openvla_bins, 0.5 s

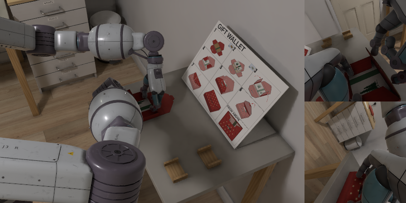R -98 8 1280, 47 43 77, -43 -66 62, 43, tips 20 14 150, 21 102 151, 9 54 93. L -16 7 1338, -24 72 65, -42 -68 60, 31, tips 24 -23 136, 24 -94 137, 8 -54 93. Camera 1820, 0 -68 -73

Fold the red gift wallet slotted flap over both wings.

145 128 143 110 102 155 95 129 127 128 128 127 128 128 128 128 128 128 128 128 128 128 69 128 128 128 128 128 128 128 128 128
